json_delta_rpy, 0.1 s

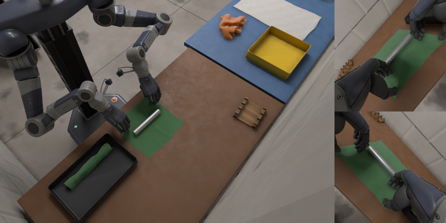R 469 -39 885, 0 0 -100, 94 34 1, 42, tips 15 18 124, 21 75 125, 4 75 125, -12 75 121, -28 77 109. L 453 145 885, 1 0 -100, -98 19 -1, 41, tips 15 -18 125, 21 -74 125, 4 -75 125, -13 -76 122, -28 -77 109. Base. Camera 1012 -249 1910, -37 35 -86, 68 73 0

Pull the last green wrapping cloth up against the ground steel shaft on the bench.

{"right": {"position": {"x": -1.0, "y": -0.2, "z": -0.9}, "grip": 0.44}, "left": {"position": {"x": -0.1, "y": -0.7, "z": -1.7}}}
